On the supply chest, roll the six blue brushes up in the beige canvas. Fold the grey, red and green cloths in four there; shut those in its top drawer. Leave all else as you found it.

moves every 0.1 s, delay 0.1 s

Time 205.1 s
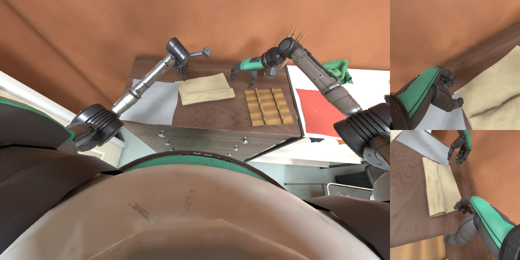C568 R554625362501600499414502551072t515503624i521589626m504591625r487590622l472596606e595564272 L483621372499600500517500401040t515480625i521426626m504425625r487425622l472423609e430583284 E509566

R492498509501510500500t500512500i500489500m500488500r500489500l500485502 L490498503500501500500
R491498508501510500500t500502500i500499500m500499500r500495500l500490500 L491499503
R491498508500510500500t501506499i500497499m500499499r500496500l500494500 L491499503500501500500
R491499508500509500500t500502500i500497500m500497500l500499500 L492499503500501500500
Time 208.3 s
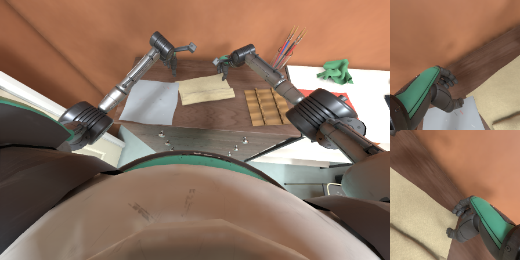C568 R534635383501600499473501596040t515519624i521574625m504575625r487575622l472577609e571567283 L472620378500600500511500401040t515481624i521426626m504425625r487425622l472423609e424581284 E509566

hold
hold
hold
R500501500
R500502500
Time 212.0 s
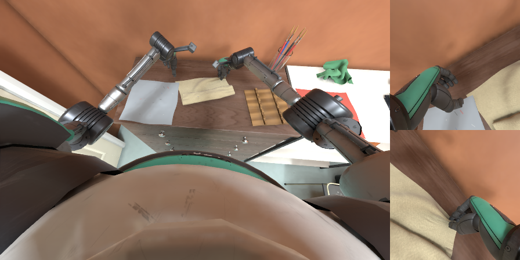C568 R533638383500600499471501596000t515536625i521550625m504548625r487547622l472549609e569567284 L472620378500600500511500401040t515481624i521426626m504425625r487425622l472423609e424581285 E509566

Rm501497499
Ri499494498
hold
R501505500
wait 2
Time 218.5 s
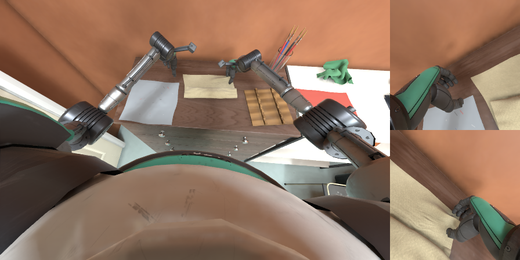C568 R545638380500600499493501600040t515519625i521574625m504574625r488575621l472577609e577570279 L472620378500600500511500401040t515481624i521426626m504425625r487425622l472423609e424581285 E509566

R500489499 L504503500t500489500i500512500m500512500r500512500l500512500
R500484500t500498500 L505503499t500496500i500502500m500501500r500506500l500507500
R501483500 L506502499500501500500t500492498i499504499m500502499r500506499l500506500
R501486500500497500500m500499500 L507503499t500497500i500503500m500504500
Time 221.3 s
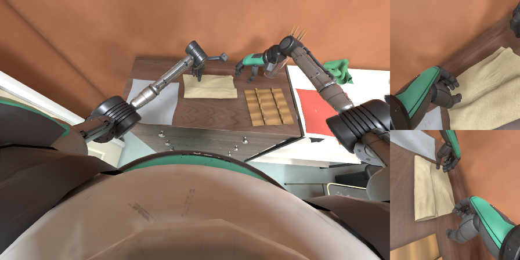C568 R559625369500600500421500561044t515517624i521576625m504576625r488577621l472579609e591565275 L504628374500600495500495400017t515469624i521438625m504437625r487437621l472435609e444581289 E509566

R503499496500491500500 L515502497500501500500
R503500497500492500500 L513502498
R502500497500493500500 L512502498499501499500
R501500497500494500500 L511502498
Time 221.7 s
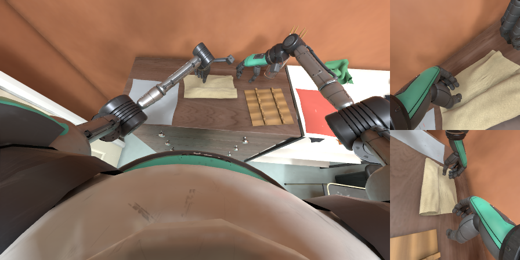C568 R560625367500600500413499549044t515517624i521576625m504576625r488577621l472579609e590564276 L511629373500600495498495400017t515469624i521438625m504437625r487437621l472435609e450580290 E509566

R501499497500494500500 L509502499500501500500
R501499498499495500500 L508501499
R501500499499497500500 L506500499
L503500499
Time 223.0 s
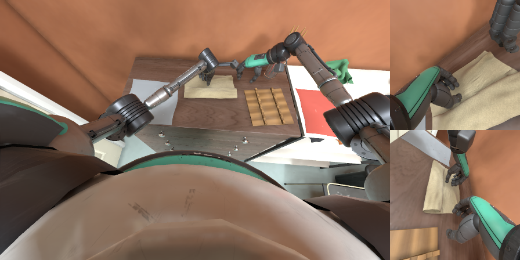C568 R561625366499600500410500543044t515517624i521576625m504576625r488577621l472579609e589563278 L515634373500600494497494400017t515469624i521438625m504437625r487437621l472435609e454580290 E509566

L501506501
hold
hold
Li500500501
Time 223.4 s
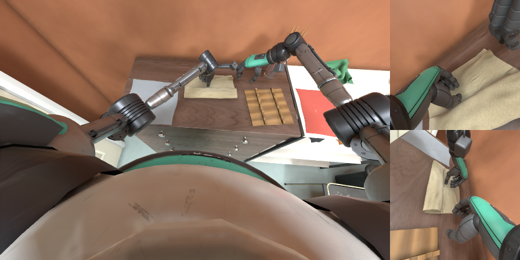C568 R561625367499600500410500543044t515517624i521576625m504576625r488577621l472579609e589563278 L515636373500600494497494400016t515469624i521438625m504437625r487437621l472435609e455579290 E509566

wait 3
L500502499i500499500
hold
hold
L499501500
Li500499500
hold
hold
L500501499t500506500i500492500m500494500r500494500l501494500
L500501497t500511500i500485500m500487500r500489500l500489500
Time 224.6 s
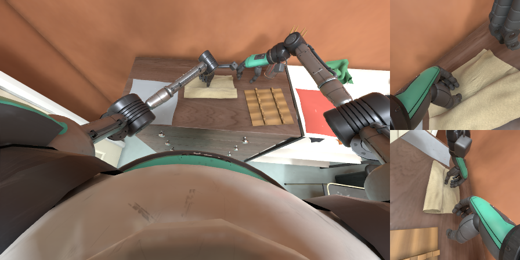C568 R561625367499600500410500543044t515517624i521576625m504576625r488577621l472579609e589563278 L515636373500600494497494400017t515469624i521438625m504437625r487437621l472435609e455579290 E509566

L500501496t500516500i500477500m501479500r500485500l500485500
L499501497t500516500i500474499m501476499r500484500l500485500
L499501497t500512500i500478499m501480499
L499502497t500509500i500485499m500487499
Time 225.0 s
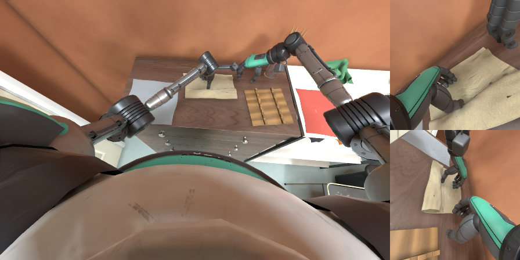C568 R561625367499600500410500543044t515517624i521576625m504576625r488577621l472579609e589563278 L515636372500600494497494400057t515486625i521413625m505414624r487419621l472416610e454580289 E509566

L499502497t500507500i500494499
L499501496i500500499m500497500
L499501496t500506499i500507501m500500501
L499501496i500510502m500502501
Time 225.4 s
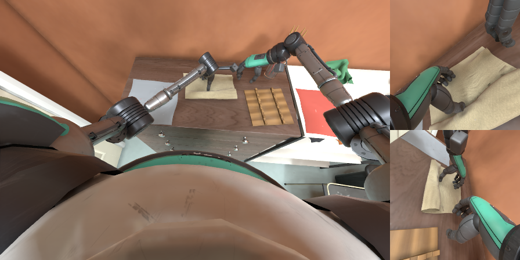C568 R561625366499600500410500543044t515517624i521576625m504576625r488577621l472579609e589563278 L515636371500600494497494400070t515491625i521405623m505407623r487416621l472414609e454581289 E509566

L499501496i500509502m499504502
L500501496t500501500i500507501m499505502
L500502496i500505500m499505501
L499502496t500499501m500505501
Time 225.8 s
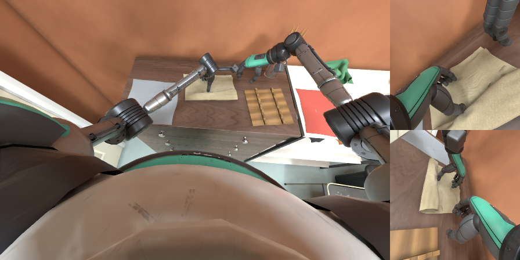C568 R561625367499600500410500543044t515517624i521576625m504576625r488577621l472579609e589563278 L515636369500600494497494400065t515494624i521416625m504412625r487416621l472414609e453582288 E509566

L499502496t500498501m500505501
Lt500497500i500499500m500505500
L500502498
L499501498t500498500
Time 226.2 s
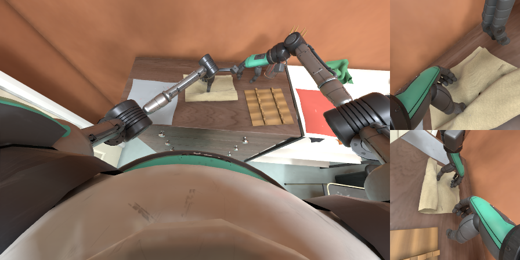C568 R561625367499600500410500543044t515517624i521576625m504576625r488577621l472579609e589563278 L515636368500600494497494400060t515491624i521417625m504416625r487416621l472414609e452582287 E509566

hold
hold
L500501500m501501500
Lm501500500
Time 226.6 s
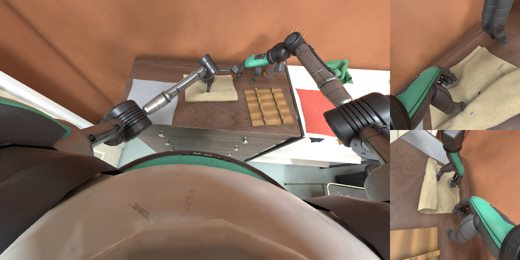C568 R561625367499600500410500543044t515517624i521576625m504576625r488577621l472579609e589563278 L515636368500600494497494400058t515490624i521416625m504417625r487416621l472414609e452582287 E509566

hold
hold
hold
R500499499500502500500t500505500i500495500m500495500r500495500l500495500 L500497500500500500500m500499501
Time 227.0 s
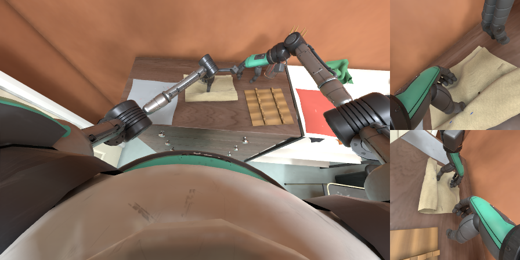C568 R561625367499600500410500543044t515517624i521576625m504576625r488577621l472579609e589563278 L515636368500600494497494400058t515490625i521416625m505418625r487416621l472414609e452582287 E509566

R500499497500504500500t500511500i500490500m500490500r500490500l500489500 L500492501
R500499496500505500500t500504500i500499500m499500500r500495500l500495500 L500487502501500500500m499499500
R500498496501506500500t501508499i500497500m500499500r500495500l500495500 L501485502
R500498496501508499500t500502500i500496500m500496500e512500490 L500485501501500500500
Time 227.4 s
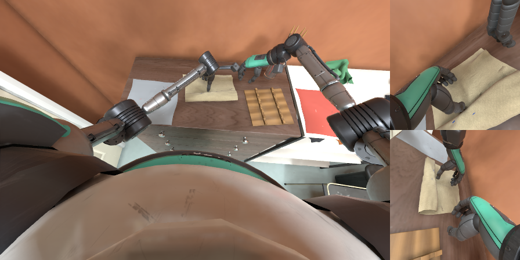C568 R560625365500600500412500548032t515524624i521571625m504571625r488569621l472571609e591564275 L515632368500600495497495400059t515490625i521416625m504417626r487416621l472414609e452582287 E509566

R499498495500509500500t500503500i500495500m500495500r500497500e512500490 L500484501501500500500
R499499494500509500500t500499500i500499500m500498500 L500487500501500500500
R499500494500509500500t500504499i500498499m500500499 L500491500501500500500
R498499494500509500500t500501500i500499500m500498500 L498494499501499500500
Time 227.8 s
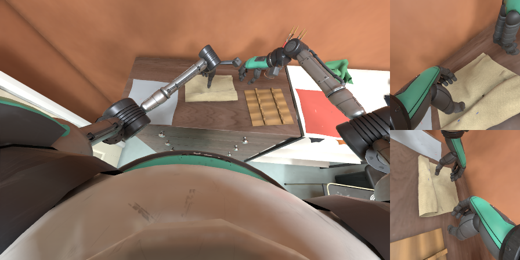C568 R560624363500600500420500559025t515527624i521567625m504567625r488566621l472568609e596565271 L515627369500600496497496400059t515490625i521416625m504416625r487416621l472414609e451582288 E509566

R498499494500510500500t500502500m500499500 L496497498501499500500
R497499494500510500500t500505499i500498500m500498500 L494498496501499500500
R497500493500510500500t500500501i500499500m500499500 L492498495
R497500493500509500500t500502500i500499500 L489498494
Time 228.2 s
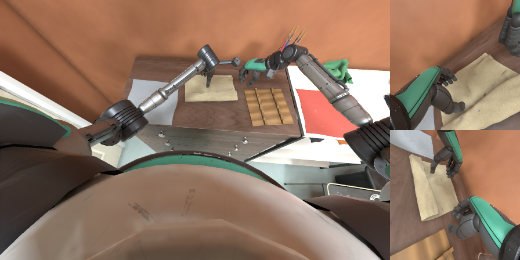C568 R559624361501600500429500571019t515531624i521565625m504566625r488566621l472568609e600566266 L513625368500600498499498400059t515490625i521416625m504416625r487416621l472414609e449583287 E509566

R496500493500509501500t500497500i500501500 L487499492500499500500
R496500494500510501500t500498500 L486499491
R496500494500510500500 L485498491501499500500
R495500493500509500500 L485499490
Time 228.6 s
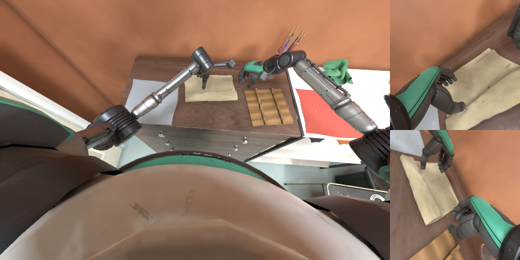C568 R558624358500600500441500580021t515529624i521565625m504565625r488566621l472568609e603567262 L508625364500600498500498400059t515490625i521416625m504416625r487416621l472414609e444585285 E509566

R495500493500509500500 L484499489500499500500
R495500493499510500500 L484499489500499500500
R495501493499510500500 L486499489500499500500
R495500494500510500500 L487499490
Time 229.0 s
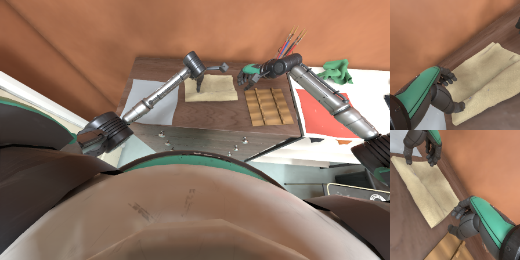C568 R556624355500600499453501588022t515528624i521565625m504565625r488566621l472568609e604568259 L501624360500600499501499400059t515490625i521416625m504416625r487416621l472414609e437587280 E509566

R495500493500509500500 L487500489500499500500
R495500493500509500500 L489500489
R495501493500510500500 L491501490501499501500
R494503494500510500500 L492502490e489501494
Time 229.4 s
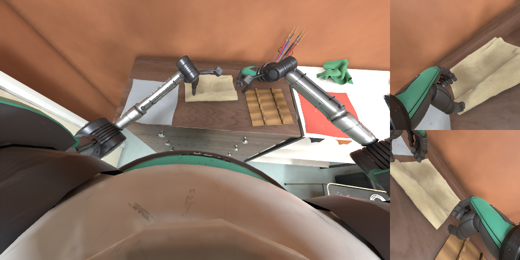C568 R554625352500600499466501594022t515528624i521565625m504565625r488566621l472568609e604569257 L496624355500600500503500400059t515490625i521416625m504416625r487416621l472414609e431589276 E509566

R494503494500509500500 L492503489500499500500e488501494
R494504493499509500500 L492504489
R494504493499509499500 L493505489
R494505494500508500500e497504499 L494505490
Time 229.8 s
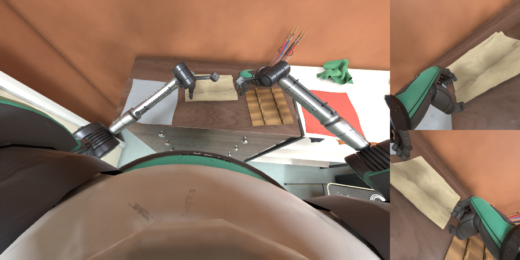C568 R551626349500600499481501598022t515528624i521565625m504565625r488566621l472568609e603572255 L492626350500600500504500400059t515490625i521416625m504416625r487416621l472414609e427589273 E509566

R495504495500507500500 L495505491
R496503496500506500500 L496504492
R496503497500506500500 L497504493
R497503497500505500500 L497503494500499500500
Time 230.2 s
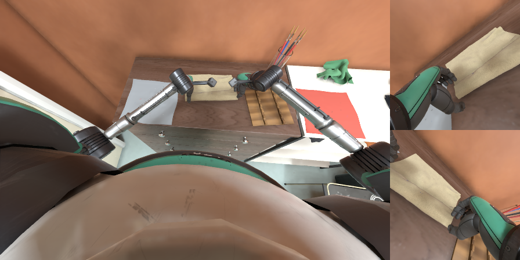C568 R549628347500600499491501600022t515528624i521565625m504565625r488566621l472568609e602574254 L490628347500600500504500400059t515490625i521416625m504416625r487416621l472414609e424590270 E509566

R497502497500503500500 L498502495
L499502497
hold
hold
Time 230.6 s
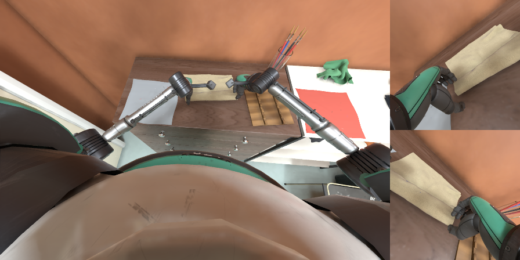C568 R548629346500600499495501600022t515528624i521565625m504565625r488566621l472568609e601575254 L490629345500600500505500400059t515490625i521416625m504416625r487416621l472414609e423590268 E509566

hold
R500501500t500499500i500501500m500501500r500501500l501501500 L499500501t500495500i500506500m500506500r500506500l500505500
L499501501t500489500i500511500m500511500r500511500l500511500
R500502500500501500500 Lt500488500i500512500m500512500r500512500l500511500
R500502500 L500502500t500489500i500512500m500512500r500512500l500511500
R500503500 L500502501t500492500i500505500m500505500r500505500l500504500
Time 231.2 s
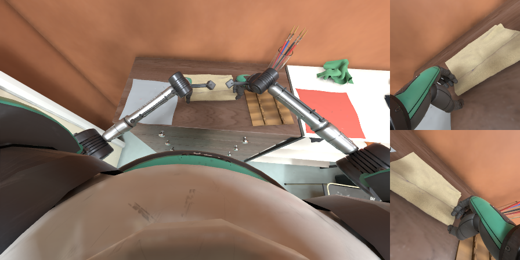C568 R548629346500600499495501600024t515527624i521566625m504566625r488567621l473569609e600576253 L489629345500600500505500400040t515481625i521426625m504426626r487426621l472424609e422590268 E509566

R499503500 L500502501t500497500i500504500m500504500r500504500l500504500
R499502500 L500502501i500501500
R500502500499500500500 L499502501499501500500t500496498i500504499m500503499
R500502500 Lt500498500i500501500m500501500
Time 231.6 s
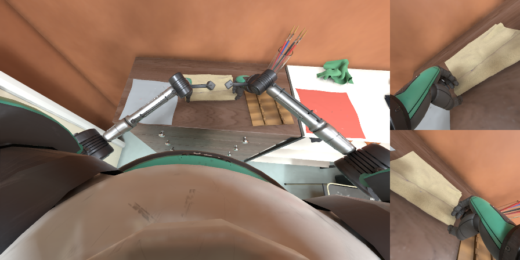C568 R548630346500600499496501600024t515527624i521566625m504566625r488567621l473569609e600576253 L489630346500600500505500400027t515475625i521433625m504433626r487433621l472430610e423590268 E509566

R500501500 L500501501500500500500
L500501500
hold
hold
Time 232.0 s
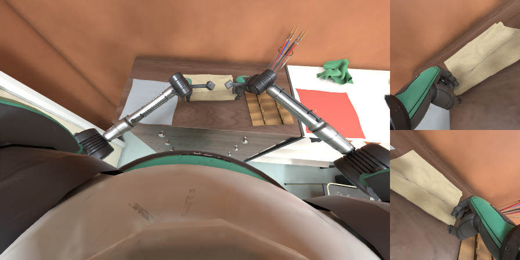C568 R548631346500600498496502600024t515527624i521566625m504566625r488567621l473569609e600576254 L489631346500600499504499400024t515473625i521434625m504434626r487433621l472431610e423590268 E509566

hold
R500500500
hold
R500501500 L500501500
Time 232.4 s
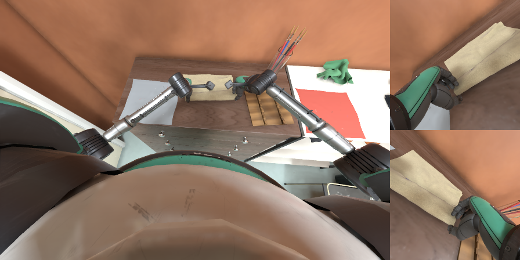C568 R548631346500600498496502600024t515527624i521566625m504566625r488567621l473569609e600576254 L489631346500600500504500400024t515473625i521434625m504434626r487433621l472431610e423590268 E509566

R500503500 L500503500
R500506499 L500505499
R500507499 L500506499
R500507500 L500507500
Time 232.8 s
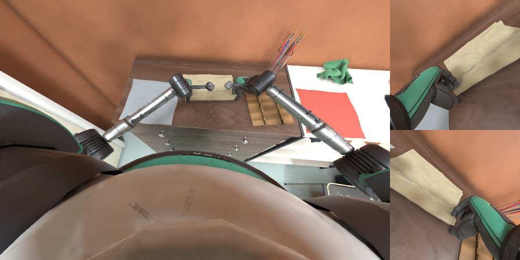C568 R548632346500600498496502600024t515527624i521566625m504566625r488567621l473569609e599576253 L489632346500600500504500400024t515473625i521434625m504434626r487433621l472431610e423590268 E509566

R500507500 L500507500
R500507500 L501506500
R500505500 L500505500
R500503500 L500504499
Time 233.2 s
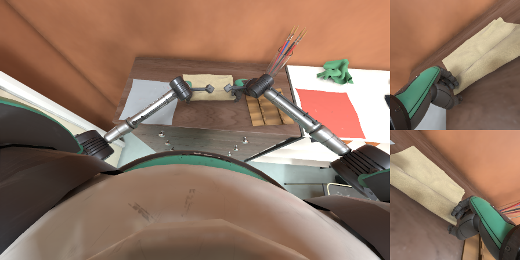C568 R548636346500600498496502600024t515527624i521566625m504566625r488567621l473569609e599577253 L489635346500600500504500400024t515473625i521434625m504434626r487433621l472431610e423591267 E509566

hold
hold
R500500500
Lm501499500
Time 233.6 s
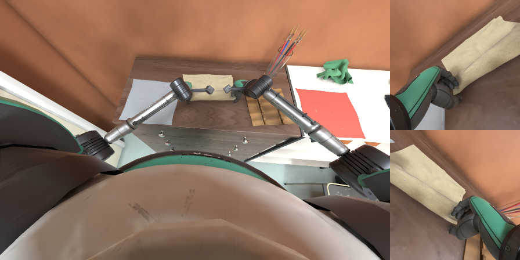C568 R548637346500600498496502600024t515527624i521566625m504566625r488567621l473569609e598578253 L489636346500600500504500400024t515473625i521434625m504434625r487433621l472431610e423591267 E509566

hold
hold
hold
Li501500500
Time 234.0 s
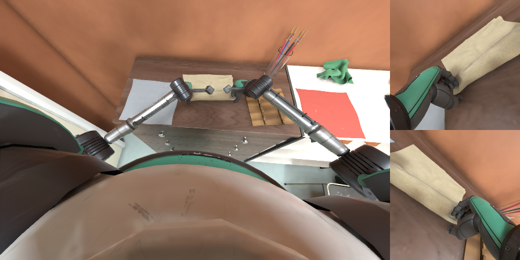C568 R548637346500600498496502600024t515527624i521566625m504566625r488567621l473569609e598578253 L489636346500600500504500400024t515473625i521434625m505434625r487433621l472431610e423591267 E509566

hold
Lm499500500
hold
hold
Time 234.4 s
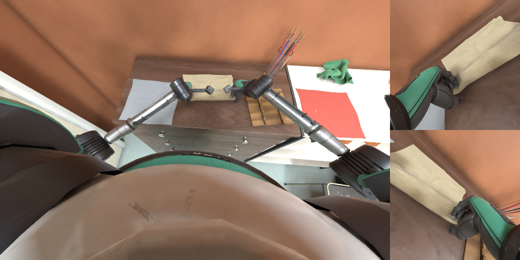C568 R548637346500600498496502600024t515527624i521566625m504566625r488567621l473569609e598578253 L489636346500600500504500400024t515473625i522434625m504434625r487433621l472431610e423591267 E509566

R500501500 L500501500i499500500
hold
R500502500 L500501500
R500502500 Lm500499500
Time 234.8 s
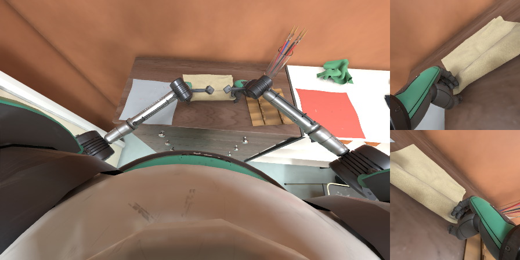C568 R548637346500600498496502600024t515527624i521566625m504566625r488567621l473569609e598578253 L489636346500600500504500400024t515473625i521434625m504434625r487433621l472431610e423591267 E509566

hold
hold
Lm501499500
hold
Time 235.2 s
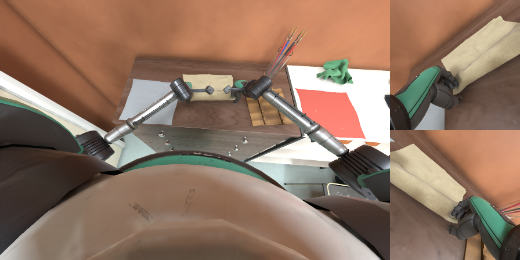C568 R548637347500600498496502600024t515527624i521566625m504566625r488567621l473569609e598578253 L489636346500600500504500400024t515473625i521434625m504433625r487433621l472431610e423591267 E509566

Rt500505500i500496500m500496500r500496500l500495500 Lt500494499i500505500m500504500r500505500l500506500
Lt500494500
Ri500496500m500496500r500496500l500495500 Li500505500r500505500l500506500
Rt500504500i500496500m500496500r500496500l500495500 Lt500496500i500505500m500504500r500505500l500506500
